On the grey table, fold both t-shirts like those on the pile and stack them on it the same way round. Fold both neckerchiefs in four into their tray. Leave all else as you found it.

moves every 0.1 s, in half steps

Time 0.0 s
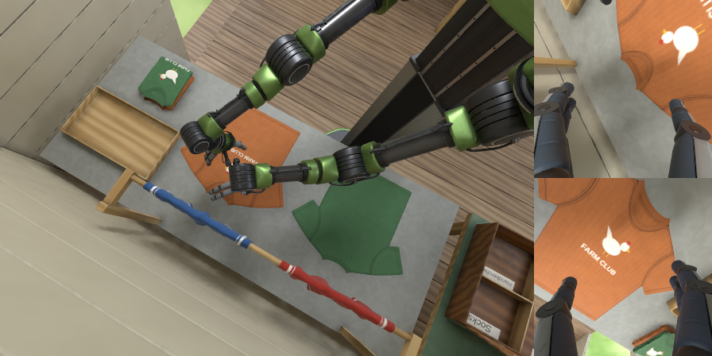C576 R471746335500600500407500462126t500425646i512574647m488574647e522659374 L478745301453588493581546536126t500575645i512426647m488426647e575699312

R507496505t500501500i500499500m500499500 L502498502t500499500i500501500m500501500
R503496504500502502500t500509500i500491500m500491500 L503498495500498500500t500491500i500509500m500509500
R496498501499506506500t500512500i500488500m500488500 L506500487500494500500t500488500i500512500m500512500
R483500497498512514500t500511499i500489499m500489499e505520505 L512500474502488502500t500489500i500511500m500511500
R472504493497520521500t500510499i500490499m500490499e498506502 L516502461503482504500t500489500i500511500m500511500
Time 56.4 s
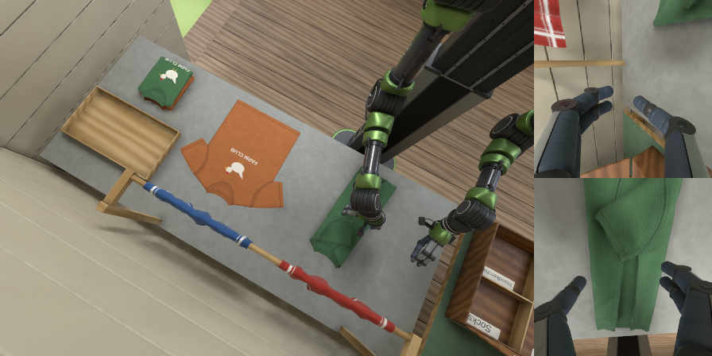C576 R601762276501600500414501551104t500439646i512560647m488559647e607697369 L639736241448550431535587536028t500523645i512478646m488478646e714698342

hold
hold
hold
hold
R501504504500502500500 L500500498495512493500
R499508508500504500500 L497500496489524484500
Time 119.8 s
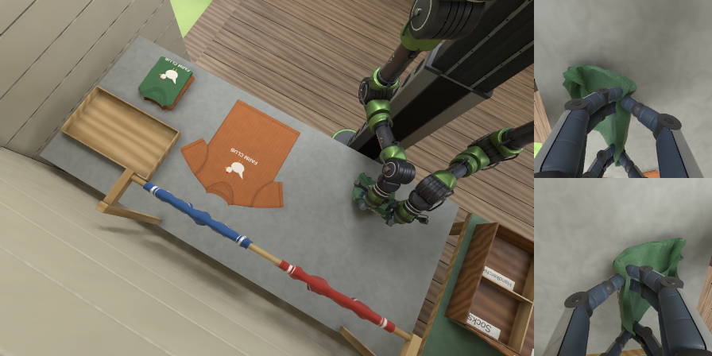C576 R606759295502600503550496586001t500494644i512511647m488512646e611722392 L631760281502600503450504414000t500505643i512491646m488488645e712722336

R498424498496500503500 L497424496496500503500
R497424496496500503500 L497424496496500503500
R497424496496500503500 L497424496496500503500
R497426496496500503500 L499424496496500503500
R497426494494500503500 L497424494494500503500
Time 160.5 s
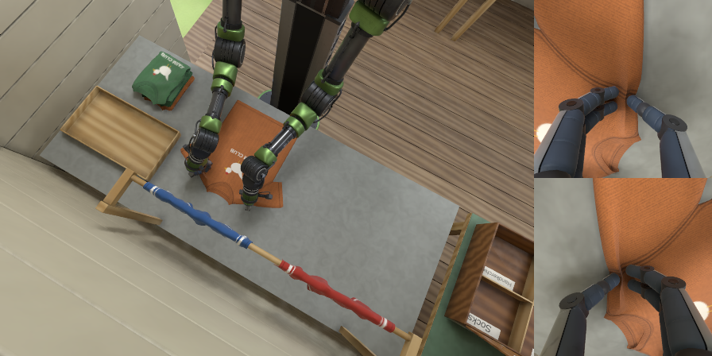C576 R442783329500600500575500567008t500487645i512512646m488513646e475714425 L495783298500600500479500402010t500514646i512486647m488486646e556715380

R506506509t500504501i500497501m500496501 L504508511t500494500i500505500m500504500
Rt500505500i500496500m500496500 Lt500495500i500505500m500504500
Rt500506500i500495500m500495500 Lt500495500
Rt500506500i500495500m500495500 Lt500495500i500505500m500504500
Rt500501500i500495500m500495500 Lt500495500i500505500m500504500
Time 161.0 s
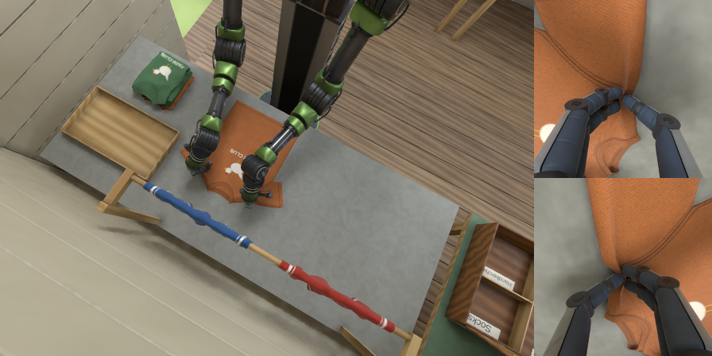C576 R443783330500600499575500567000t500493646i512508647m488508647e475715425 L495783299500600500479500402000t500507646i512491647m488491646e556716380

Ri500494499m500494499 Lt500500499i500505500m500504500
Ri500493499m500493499 L501508504t500500499i500500499m500505500
Rt500508497i500495498m500495498 Li500500499m500506500
Rt500518492i500488494m500489494
Rt500526485i500482490m500482490 Lt500496498i500503499m500503498
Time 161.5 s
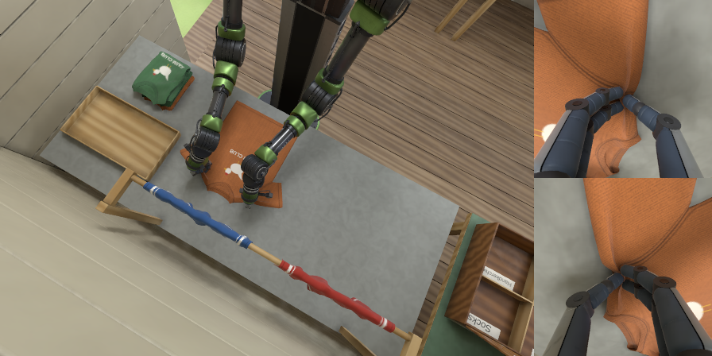C576 R443783330500600500575500567000t500492646i512506647m488505647e475715425 L495783300500600500479500402000t500508646i512491646m488495647e556716380

Rt500527484i500480489m500480489 Lt500486493i500511496m500510495
Lt500478488i500517492m500517491
L503506504t500476486i500519491m500519490
hold
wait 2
R501496506500500500500 L503494506498500500500
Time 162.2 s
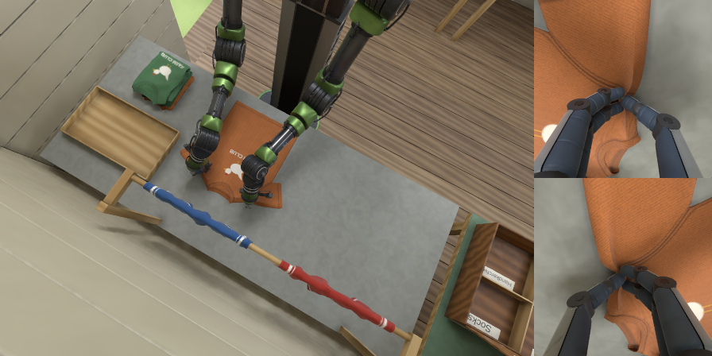C576 R443783330500600500575500567000t500494645i512505647m488504646e475715425 L495783299500600500479500402000t500506645i512494646m488495646e556716380

R503482508498498502500 L505480507496500503500
R506460509494498503500 L506458509494500503500
R508436511493498505500 L506436511493502505500i500517491
R508416513491498506500 L506416513491502506500
R506406511491496508500 L508406513489502506500
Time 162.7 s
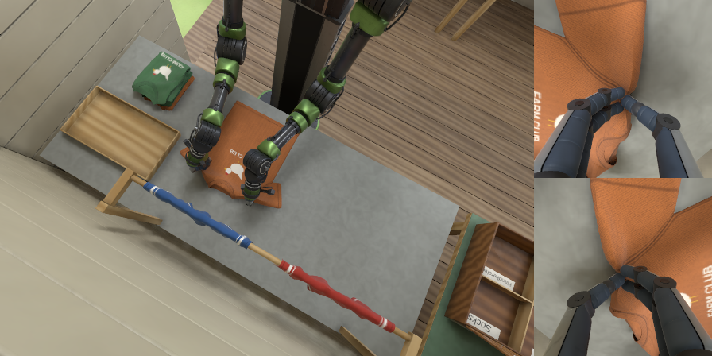C576 R444774331498600496574504567000t500494645i512505647m488504646e477717430 L496774301498600496478495403000t500506645i512494646m488495646e559717384

R503400508487496508500 L506400509487504508500
R503400504486494511500 L503398506485504509500
R502398502484494511500 L502398502483506509500
R502398502484494511500 L502396502483506509500
R500396502484494511500 L502396502481506509500
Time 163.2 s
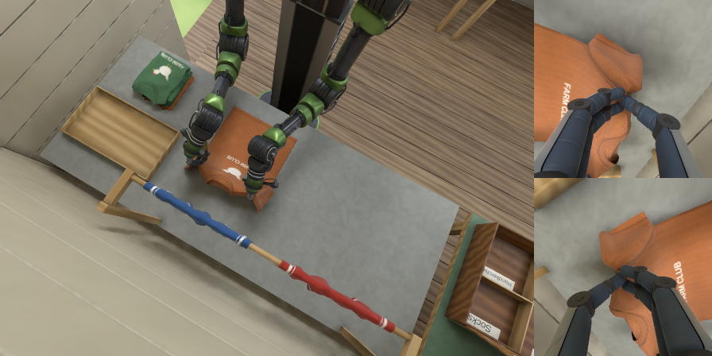C576 R444755331491599486571516569000t500494645i512505647m488504646e478718435 L497754301492599486476484404000t500506645i512494646m488495646e563719388

R500396502484494511500 L500396502481506509500
R500398502484494511500 L500398500481506509500
R498398498484494511500 L498398498483506509500
R497398494484496511500 L497398494483504507500
R494396491484496511500 L495396493483504507500
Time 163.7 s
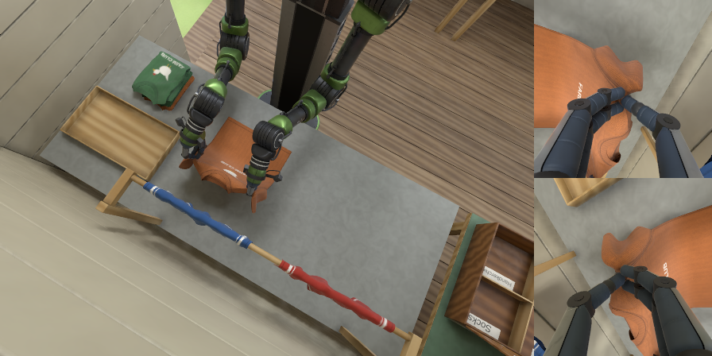C576 R444735331485596475566529569000t500494645i512505647m488504646e479719436 L496735300485596475474472408000t500506644i512494646m488495646e564719389

R494396489486496511500 L494398489483504507500
R492398487486496511500 L492398487483504509500
R491400485486496511500 L491398485483504509500
R491400483484496511500 L491398483483504509500
R491400483484496511500 L491398481483504507500
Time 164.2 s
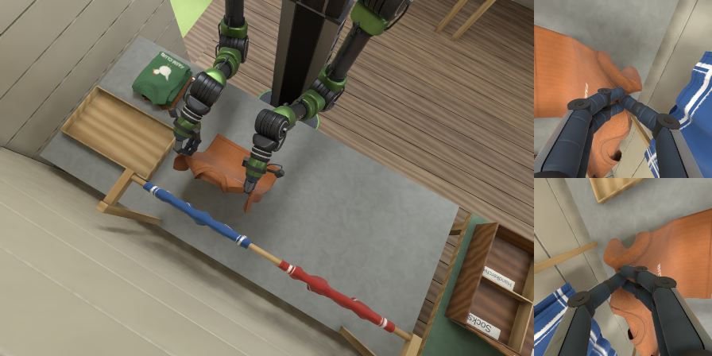C576 R442718328480592466563539568000t500494645i512505647m488504646e478717432 L494717297480592466473461412000t500506644i512494646m488495646e560718386

R489400482486496513500 L491400481483506507500
R486398480486494513500 L488398478481506507500
R486398476486494513500 L486400476483504507500
R483398472486494511500 L483400472483504507500
R482402469486496511500 L480402469483504507500
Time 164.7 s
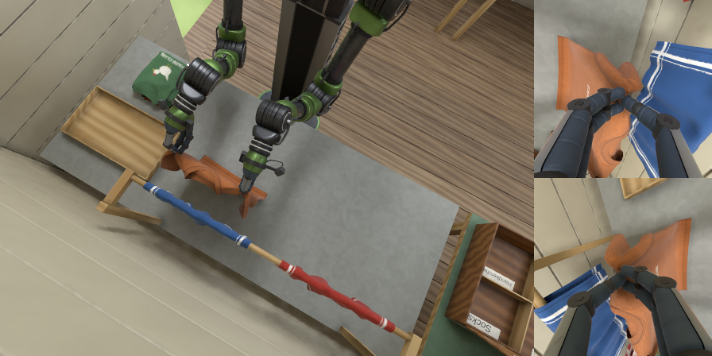C576 R439696322474586456556551565000t500495645i512505647m488504646e476714424 L491696292474586456472449418000t500506644i512494646m488495646e555715380

R478408465486496511500 L480408465483504507500
R477416459484496513500 L477416461481504507500
R472428454484496513500 L474428456483504507500
R472442452486496511500 L472440452483504507500
R474454456488498510500 L474454454487504504500
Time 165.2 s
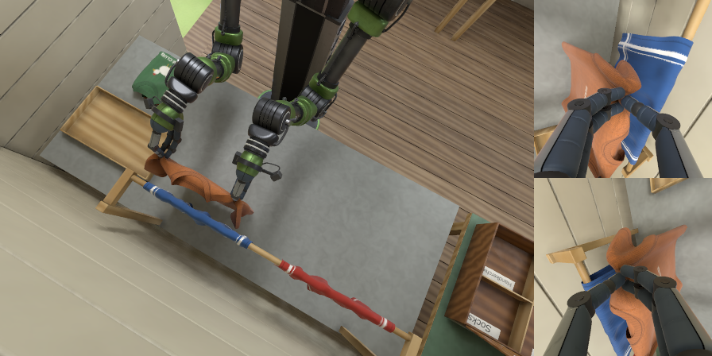C576 R434682313469579447551560561000t500495645i512505647m488504646e474709415 L486682283470579447473440425000t500506644i512494646m488495646e549710372

R478466463491498508500 L477466461489502504500
R486480476 L486480476
hold
hold
L500496502
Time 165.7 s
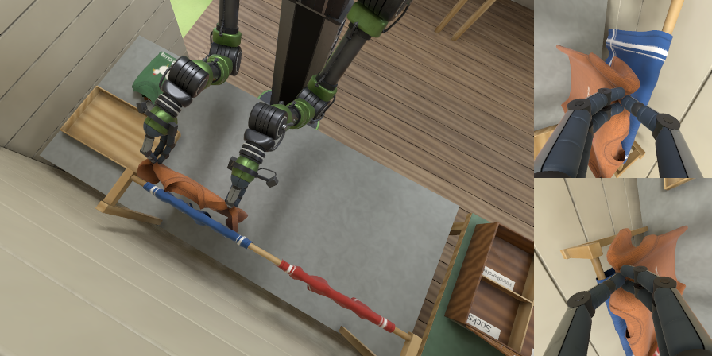C576 R431679309468577445549564560000t500495645i512505647m488505646e472707411 L484679279468577444473436428000t500506644i512494646m488495646e547708369

hold
R500498502
hold
hold
hold
